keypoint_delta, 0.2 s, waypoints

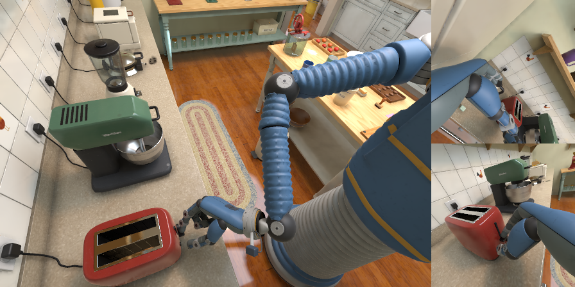R -46 727 156, -62 71 -35, -55 -6 83, 14, tips 26 47 198, 28 103 200, 11 70 120, -19 65 107. L 178 427 -166, -68 20 71, 65 -29 71, 154, tips 26 17 196, 37 -167 198, 7 -168 200, -22 -169 194. Camera 836, 5 80 60, 100 -7 0

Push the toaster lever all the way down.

R512496499498499504503500496t500501500i500501500m500500499r500500500 L500500500500500500500499500
